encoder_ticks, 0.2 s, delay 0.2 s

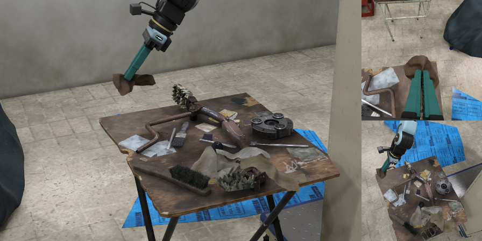R joints 53 82 61 107 -134 50 -92, 797 -235 139, 60 -10 -80, -16 -99 1, 3. Torso joints 652. Camera 1113 1072 638, -29 -85 -43, -94 34 -4
2648,2976,2742,3263,520,2612,998,3,652

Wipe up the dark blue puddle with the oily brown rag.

2647,2980,2740,3260,516,2612,999,5,692
